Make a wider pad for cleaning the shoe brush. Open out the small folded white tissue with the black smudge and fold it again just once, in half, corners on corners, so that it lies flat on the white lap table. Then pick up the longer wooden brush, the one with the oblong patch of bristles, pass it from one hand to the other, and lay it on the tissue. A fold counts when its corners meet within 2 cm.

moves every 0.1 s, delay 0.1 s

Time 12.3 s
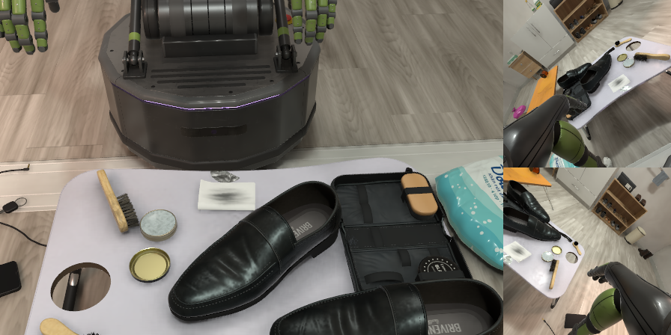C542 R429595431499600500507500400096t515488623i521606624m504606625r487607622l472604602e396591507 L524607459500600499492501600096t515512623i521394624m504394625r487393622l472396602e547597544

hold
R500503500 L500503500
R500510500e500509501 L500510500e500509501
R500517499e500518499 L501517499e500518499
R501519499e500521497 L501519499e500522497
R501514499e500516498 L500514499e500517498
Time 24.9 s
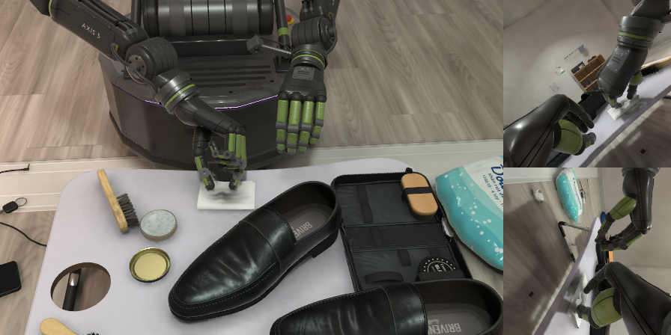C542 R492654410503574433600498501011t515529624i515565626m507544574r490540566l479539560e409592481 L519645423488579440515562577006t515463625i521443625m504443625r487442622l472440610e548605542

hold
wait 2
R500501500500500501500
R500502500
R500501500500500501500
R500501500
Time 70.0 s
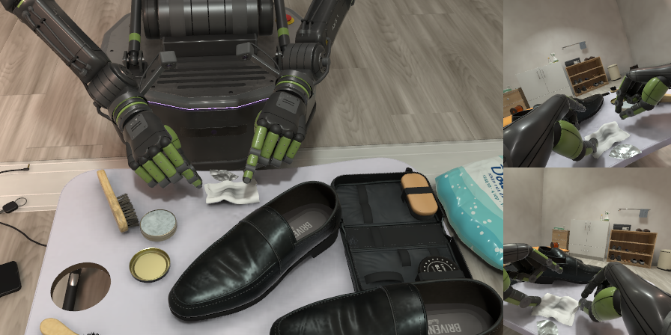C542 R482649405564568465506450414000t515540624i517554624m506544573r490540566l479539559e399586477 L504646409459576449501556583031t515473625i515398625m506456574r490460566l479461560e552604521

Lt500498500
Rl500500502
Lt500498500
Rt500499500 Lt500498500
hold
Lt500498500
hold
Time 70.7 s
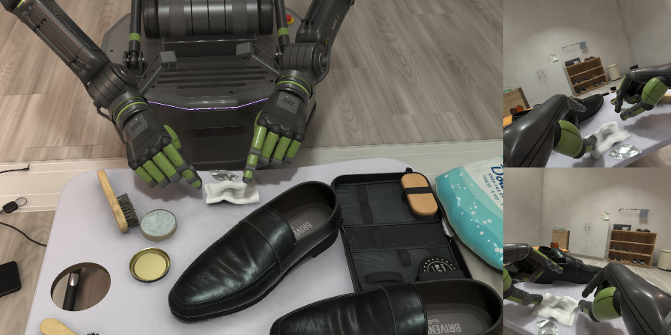C542 R482649405564568465506450414000t514537625i516556625m506544574r490540566l479539560e399586477 L504646409459576449501556583026t515468624i515398625m506456574r490460566l479461560e552604521

hold
Lt500498499i500506502l500500499
Lt502485494i501520503m500500497r500500497l500500498
Lt500499500i500503500m501500500r499500500l500500499
Lt500504501i500498498m500500501r500500501l500500501
Lt499508503i500495498l500500501
Lt500503501i500502499
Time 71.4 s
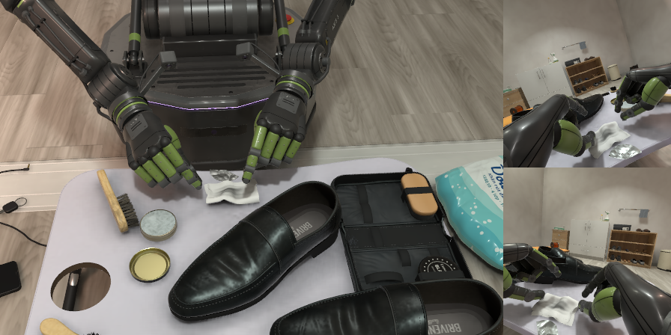C542 R482649405564568465506450414000t514537625i516556625m506544574r490540566l479539560e399586477 L504646409459576449501556583019t515465624i515405626m506456574r490460566l479461559e552604521

Lt500499501i500505500
Lt500497500i500505500
Lt500497500i500506500
Lt500497500i500505500
Li500505500
Li500505500
Li500505500
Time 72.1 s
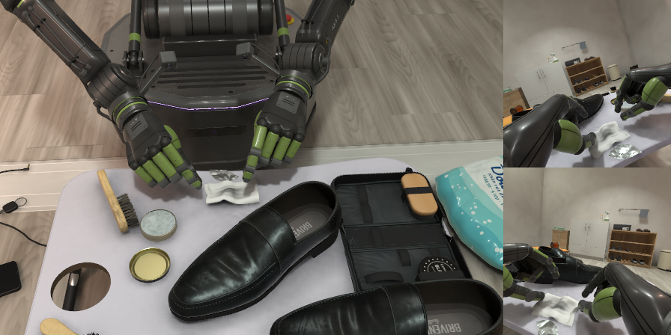C542 R482649405564568465506450414000t514537625i516556625m506544574r490540566l479539560e399586477 L504646409459576449501556583013t515463625i515415625m506456574r490460566l479461560e552604521

Li500505500
Li500505500
Li500505500
Li500505500
Li500505500
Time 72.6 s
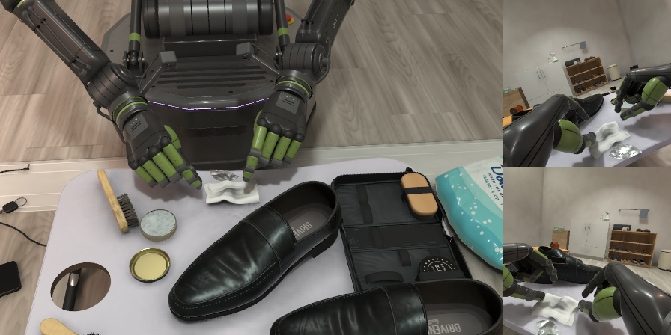C542 R482649405564568465506450414000t514537625i516556625m506544574r490540566l479539560e399586477 L504646409459576449501556583008t515463625i515423625m506456574r490460566l479461560e552604521

Li500505500
Li500505500
Li500505500
Li500505500
Li500505500
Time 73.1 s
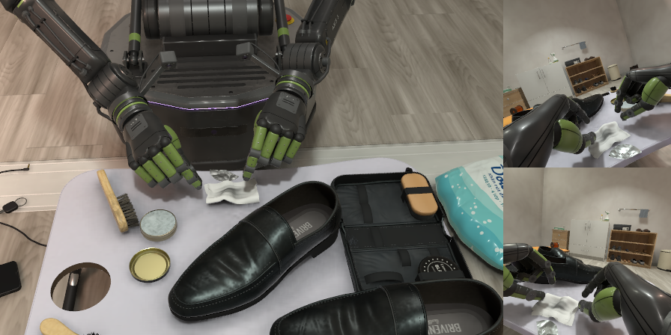C542 R482649405564568465506450414000t514537625i516556625m506544574r490540566l479539560e399586477 L504646409459576449501556583004t515462625i516431625m506456574r490460566l479461560e552604521

Li500505500
Li500505500
Li500505500
Li500505500
Li500505500
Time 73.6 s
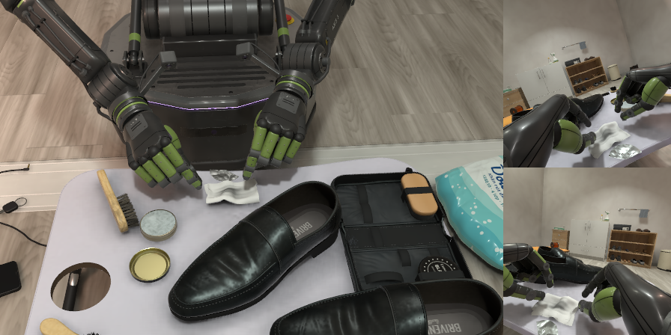C542 R482649405564568465506450414000t514537625i516556625m506544574r490540566l479539560e399586477 L504646409459576449501556583000t515462625i516438626m506456574r490460566l479461560e552604521

R500502500 L500503500t500492497i501508497m500500499r500500499
R501507501 L500507500t500500499i500501500m501500500
R501509501 L500509500t500502500i500500501m500500501r499500500
R501508501 L500509500m500500501
R501505501 L500505500i500501500
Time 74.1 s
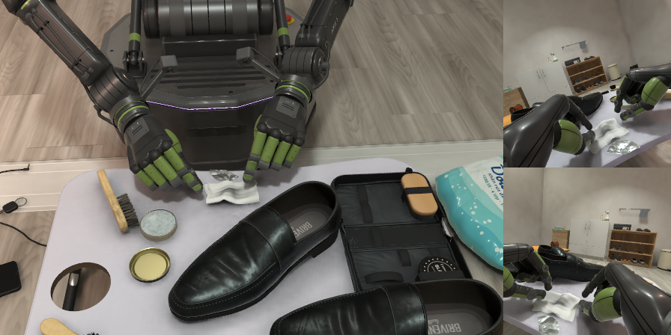C542 R482651405564568465506450414000t514537625i516556625m506544574r490540566l479539560e401587477 L504648409459576449501556583000t515461623i516443626m507456574r490460566l479461560e551604520

hold
R500500500
L500500500
hold
hold
L500500500
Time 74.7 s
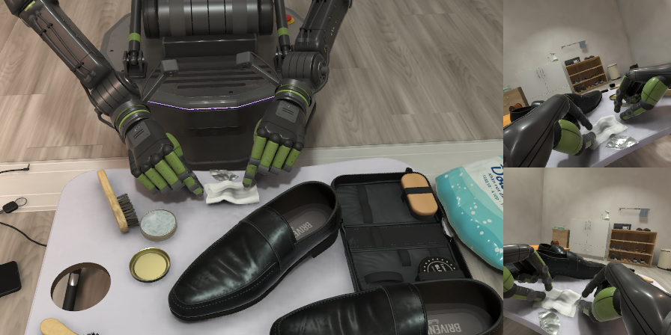C542 R482653405564568465506450414000t514537625i516556625m506544574r490540566l479539560e402587478 L504650409459576449501556583000t515463624i516444626m506456575r490460566l478461560e550604520

L500502500
L500503500
L500502500
L500502500
L500503501
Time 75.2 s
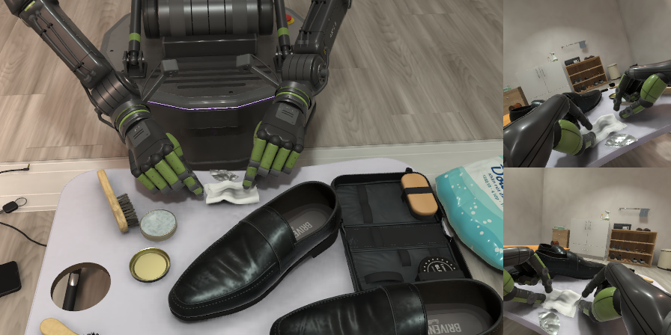C542 R482653405564568465506450414000t514537625i516556625m506544574r490540566l479539560e402587477 L504651408459576449501556583000t515462624i516444626m506456575r490460566l478461560e550605519

L500504501
L500499500t499502501
hold
Lt499504502
Lt499503501
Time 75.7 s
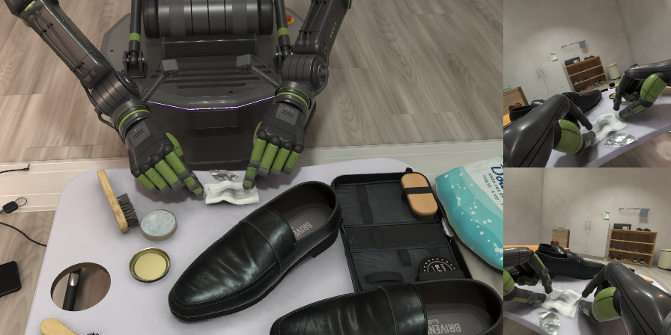C542 R482653405564568465506450414000t514537625i516556625m506544574r490540566l479539560e402587478 L504651409459576449501556583000t515461624i516444626m506456575r490460566l478461560e550605519

hold
hold
Lt499504501
hold
L500501500
hold
Lt498505501
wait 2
R502501500
R503502500
R504501500 Lt498506501
R504500500
R504500499
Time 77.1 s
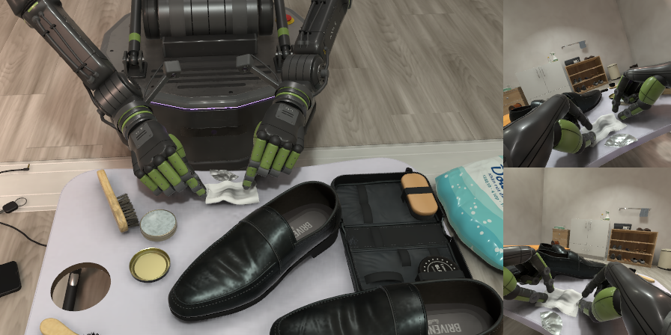C542 R484653405564568465506450414000t514537625i516556625m506544574r490540566l479539560e403588477 L504651408459576449501556583000t515462624i516444626m506456575r490460566l478461560e550605519

R504500499
R505499500
R504499501
R503500501
Lt498506501
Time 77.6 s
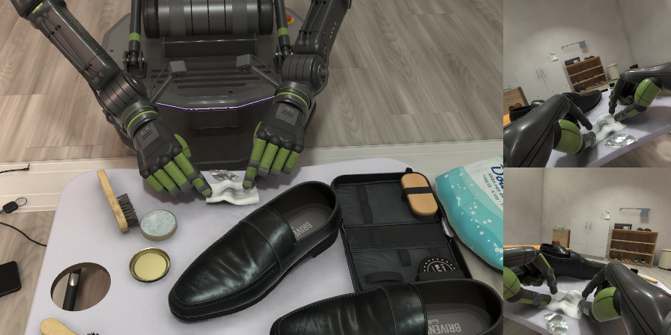C542 R486653405564568465506450414000t515537625i516556625m506544574r490540566l479539560e405588477 L504651408459576449501556583000t515462624i516444626m506456575r490460566l478461560e550605519

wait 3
R500501500
R500502499
R500502500
R500499500 L500500500t498506501
hold
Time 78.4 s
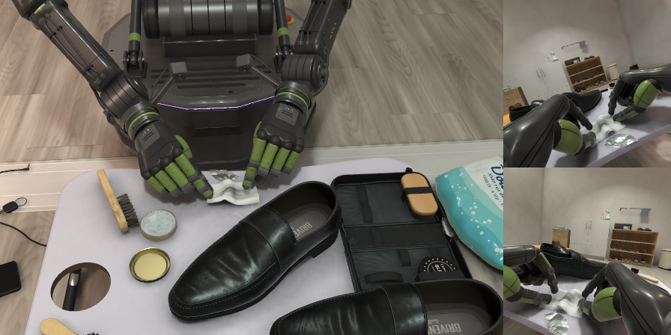C542 R486654405564568465506450414000t516539624i516556625m506544574r490540566l479539560e405588477 L504651408459576449501556583000t515463624i516444626m506456575r490460566l478461560e550605519

hold
Lt499505501
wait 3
R500500500
R499501500 Lt499504501
hold
R498501500t499498500
R497501500
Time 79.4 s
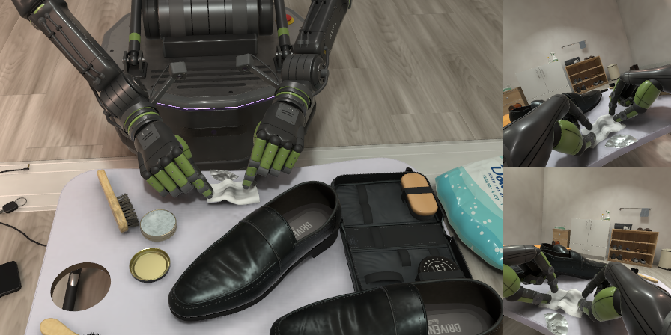C542 R486654405564568465506450414000t516538624i516556625m506544574r490540566l479539560e405588477 L504651408459576449501556583000t515463624i516444626m506456575r490460566l478461560e550604519

R497501500 Lt499504501
R498501500
R498501499t498500500i500498500 Lt499503501
R497500499t499504499i501494498m500500498r500500498l500500498
Rt499508498i502490497m500500497r500500497l501500497
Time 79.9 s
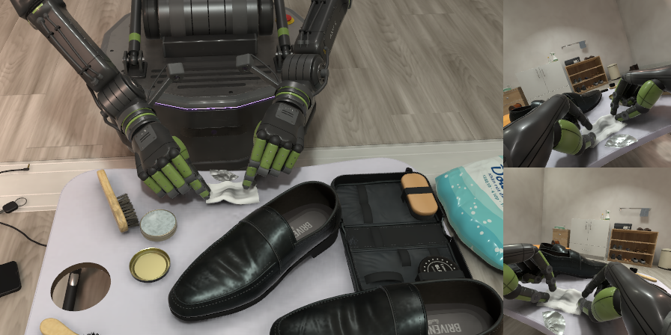C542 R484654405564568465506450414000t516540623i516554625m506544574r490540566l479539559e405588477 L504651408459576449501556583000t515463624i516444626m506456575r490460566l478461560e550605519

R500500500t499497501i500502501m500500501r499500500l501500500
Rt499496501m500500502r500500501l500500502
R500500500r500500502l500500502
Rt499496501 Lt500503501
Rt499495502 L500500500
Rt498494502
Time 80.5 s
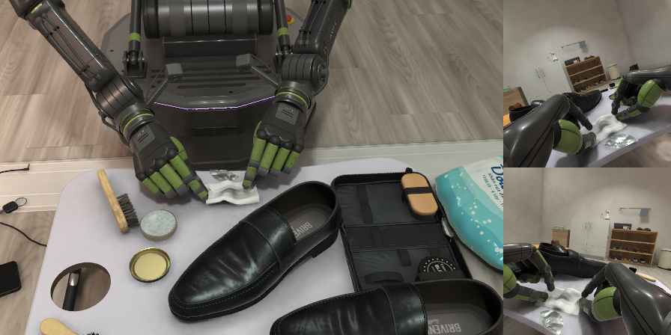C542 R484654405564568465506450414000t516541624i516556626m506544574r490540566l479539560e405588477 L504651408459576449501556583000t515463625i516444626m506456575r490460566l478461560e550605519

R500500501
R500498502t498493501
R500497503501499501500t498493501
R500498504t498494501
R500500504500500500500
R502501502
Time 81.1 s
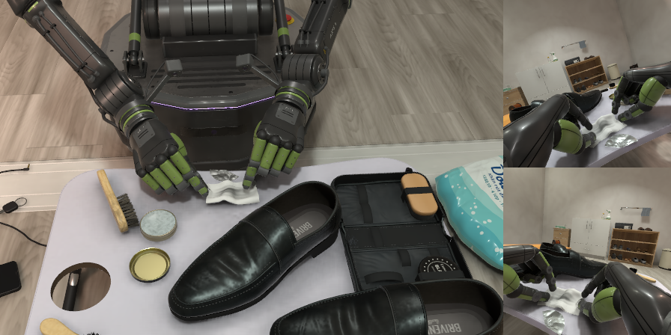C542 R484653406564569466507450413000t515536624i516556626m506544574r490540566l479539560e403588478 L504651408459576449501556583000t515463625i516444626m506456575r490460566l478461560e550605519

R504501501
R505501501
R505500500
R505499500
R504497500
